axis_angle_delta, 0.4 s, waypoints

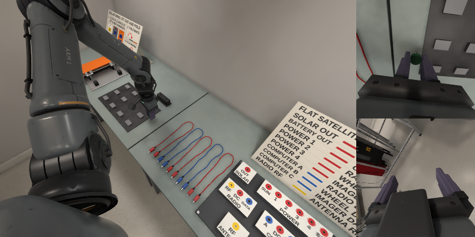R -416 -257 949, -78 -20 -59, 15 86 -49, 94. L 216 617 827, 0 0 -100, -34 94 0, 27. Base. Head 72 52. Camera 184 72 1461, 20 59 -78, 95 -32 0

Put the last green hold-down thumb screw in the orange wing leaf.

right position: 0.0 0.0 0.0
left position: 0.0 0.0 1.1; rotation: 0.02 0.01 1.00 0.4; gripper: 1.3
